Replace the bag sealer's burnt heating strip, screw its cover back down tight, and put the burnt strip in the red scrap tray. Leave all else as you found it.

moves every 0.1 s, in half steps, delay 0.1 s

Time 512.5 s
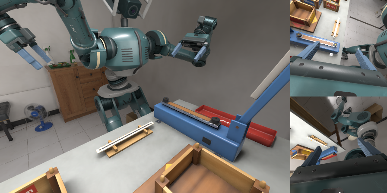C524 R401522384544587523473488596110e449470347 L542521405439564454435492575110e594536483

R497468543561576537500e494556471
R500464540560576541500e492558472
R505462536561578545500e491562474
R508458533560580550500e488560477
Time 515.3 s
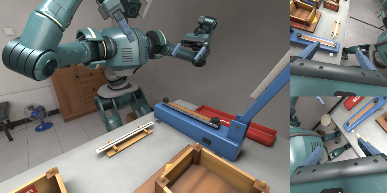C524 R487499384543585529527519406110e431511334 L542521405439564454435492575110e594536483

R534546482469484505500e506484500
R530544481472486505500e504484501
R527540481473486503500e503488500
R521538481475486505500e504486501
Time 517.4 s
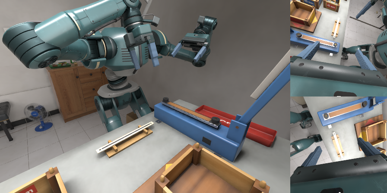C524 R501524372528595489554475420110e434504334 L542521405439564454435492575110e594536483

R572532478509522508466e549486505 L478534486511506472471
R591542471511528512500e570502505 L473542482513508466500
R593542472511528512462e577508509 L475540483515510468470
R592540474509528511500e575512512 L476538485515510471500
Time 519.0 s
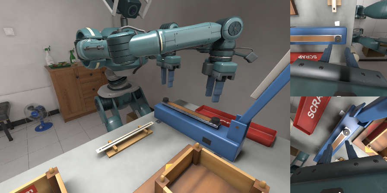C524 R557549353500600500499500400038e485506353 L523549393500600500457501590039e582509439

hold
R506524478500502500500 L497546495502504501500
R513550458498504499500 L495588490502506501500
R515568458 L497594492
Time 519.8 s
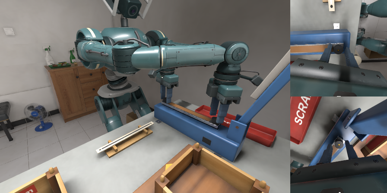C524 R560566345500600500497500400038e487514355 L523568392500600501459499591039e581518439

hold
R500500500
R500500500500500500474 L500500500500500500474
hold
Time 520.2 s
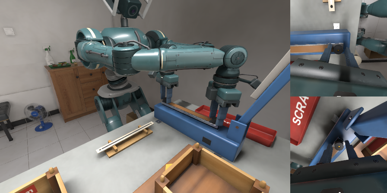C524 R560567345500600500497500400038e486515355 L523568392500600500459499591038e581518439

hold
hold
R500500503
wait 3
R500500503500454500500 L499500502500454500500
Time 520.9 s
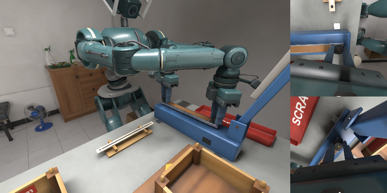C524 R560567344500600500497500400025e486515355 L523568392500600500459500591025e581518439

R500500503500406500500 L499500502498408499500
R500500503500384500500 L499500502498384499500
R500500503500384500500 L499500502498382499500
R500500503502384501500 L499500502498384499500
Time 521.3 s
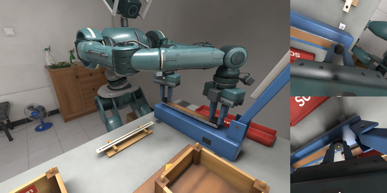C524 R560567344501600500547500412025e486515355 L523568392500600501419499559025e581519439

R500500503502384501500 L499500502498386499500
R500500503502384501500 L499500502498384499500
R500500503502384501500 L499500502498384499500
R502500501502382501500 L499500502498382499500
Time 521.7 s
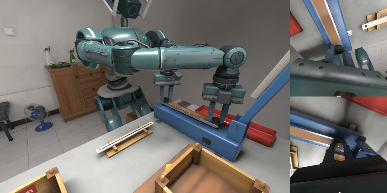C524 R560567345501600500599499486025e486514354 L523568392499600501405499469025e581521439

R502500501500384503500 L499500502500384497500
R502500501499384502500 L499500502500384497500
R502500501500384500500 L499500502500384497500
R502500501502384501500 L499500502498384499500
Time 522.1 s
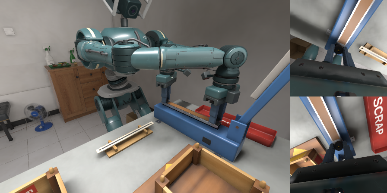C524 R560567345501600500583500556025e486514355 L523568392499600500450500413025e581523439

R502500501502400501514 L499500502498400499514
R503500503500476500500 L499500502500476500500
R503500503500560500500 L500500500500560500500
R500500500500606500500 L503500500502606501500
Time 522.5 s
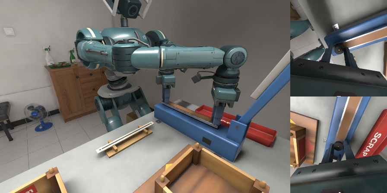C524 R560567345500600500539500592034e486513355 L523568392500600500505500400039e580524439

R498500499498614499500 L503500500502614501500
R498500499498614499500 L500500500502614501500
R500500500500616500500 L500500500500614500500
R500500500500616500500 L500500500500614500500
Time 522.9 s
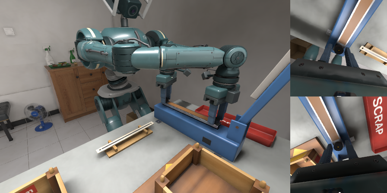C524 R560567345500600499593500537039e486513355 L523568392499600501432500426039e581522439

R500500500500614500500 L500500500502616501500
R500500500498614499500 L500500500502616501500
R500500500498614499500 L500500500500614500500
R500500500498616499500 L500500500500614500500
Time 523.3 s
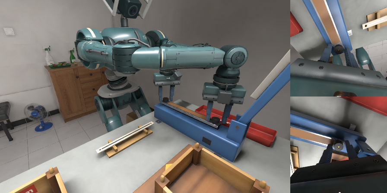C524 R560567345500600500590500456039e487514355 L523568392500600500400500501039e581520439

R500500500500616500500 L500500500502616501500
R500500500500614500500 L500500500503616500500
R500500500500600500474 L500498500502600501474
R500500500500522500500 L500498500500522500500
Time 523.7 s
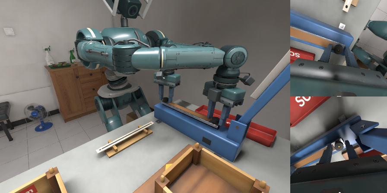C524 R560567345500600500518500402038e487514355 L523568392500600500441500581039e581518439

R500500500500438500500 L501500498498438499500
R500500503500394500500 L500500500498394499500
R500500503500384500500 L499500502498384499500
R500500503502382501500 L500500500498384499500
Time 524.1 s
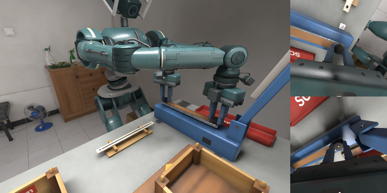C524 R560567344500600500556500417025e486514355 L523567392500600501413500549025e581519439

R500500503502384501500 L500500500498386499500
R500500503502384501500 L500500500498384499500
R500500503502386501500 L500500500498386499500
R500500503502384501500 L500500500498384499500
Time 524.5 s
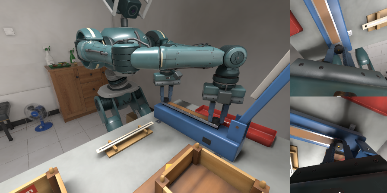C524 R560567345501600499599499487025e486513354 L523567392499600501405500468025e581521439

R500500503502384501500 L500500500497386497500
R500500503500384503500 L500500500498384499500
R502500501500386503500 L500500500498386499500
R502500501500386503500 L500500500498386499500
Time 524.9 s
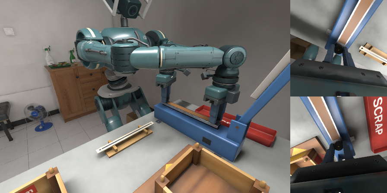C524 R560567345501600500582499557025e486513354 L523567392500600500451500413025e580522439

R502500501500392503500 L502500501498392499500
R502500501502430501500 L502500501498430499500
R502500501500474500500
L500502503500494500500
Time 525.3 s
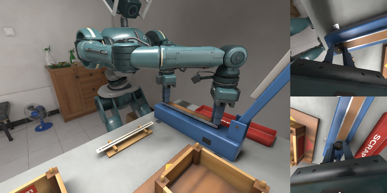C524 R560567344500600500525500597025e486513355 L523567392500600501520501402025e580524439

R502500501500500500500
hold
R502500501500508500514 L500500503500510500514
R502500501500546500500 L500500503500548500500
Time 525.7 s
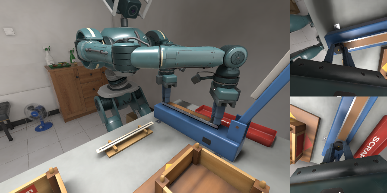C524 R560567344500600500524500597025e486513355 L523567392500600501522501402025e580524439

R502500501500588500500 L502500501500590500500
R500500500500610500500 L501500498502612501500
R500500500498616499500 L500500500502616501500
R500500500498616499500e498508499 L500500500502616501500
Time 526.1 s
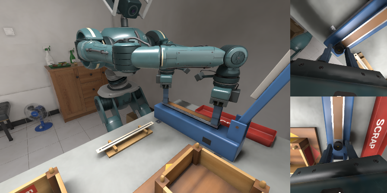C524 R560567345500600500570500572039e487513355 L523567392500600500468500405039e580523439

R498500499500616500500 L500500500502614501500
R498500499500614500500 L501498498500614500500
R500498500500616500500 L500498500500616500500
R500498500500616500500 L500498500502616501500
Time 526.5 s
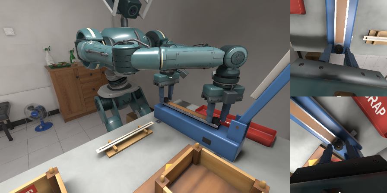C524 R560567345500600500599500486039e486514355 L523567392500600500405500470039e581520439

R498500499500616500500 L500500500502616501500
R500500500498614499500 L500500500502614501500
R500500500498614499500 L500500500502614501500
R500500500500614500500 L500500500502614501500
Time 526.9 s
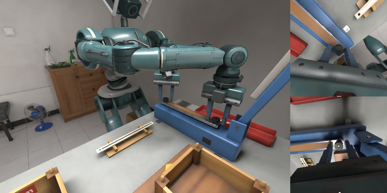C524 R560567345500600500564500423039e486514355 L523567392500600500409499542039e581519439

R498500499500600500474 L500500500500600500474
R500500500500524500500 L500498500500522500500
R500500500500438500500 L500498500498438499500
R500500500500394500500 L500500500498394499500
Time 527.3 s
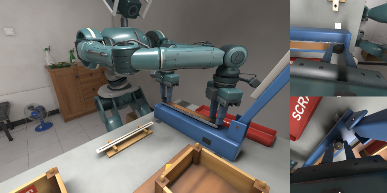C524 R560567344500600500511500401026e486514355 L523567392500600500446500584028e581518439

R500500500500384500500 L500500500498384499500
R500500500500384500500 L500500500498386499500
R500500500500384500500 L500500500498386499500
R502500501502386501500 L500500500498384499500
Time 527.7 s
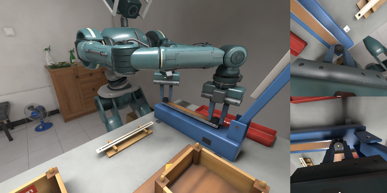C524 R560567344501600500585499448025e486514354 L523567392499600501401499510025e581520439

R500500500502384501500 L500500500497384497500
R499500502502384501500 L500500500497384497500
R499500502502384501500 L500500500498384499500
R499500502500384503500 L500500500500384497500
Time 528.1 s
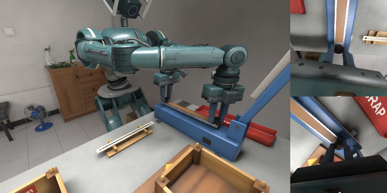C524 R560567344501600500598499518025e486513354 L523567392499600500419499441025e581521439

R499500502500386503500 L500500500500386497500
R499500502500386503500 L500500500498386499500
R499500502500400503513 L500500500498400499514
R499500502500478500500 L500500500500478500500
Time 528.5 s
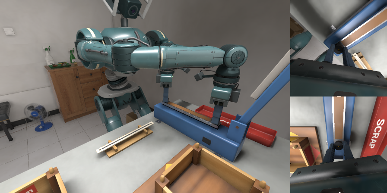C524 R560567344501600500552500585025e486513355 L523567392499600500490500400025e580523439

R500500500500562500500 L500500500500562500500
R498500499500606500500 L500500500500606500500
R500500500499616502500 L502500501500614500500
R500500500500614500500 L502500501502614501500
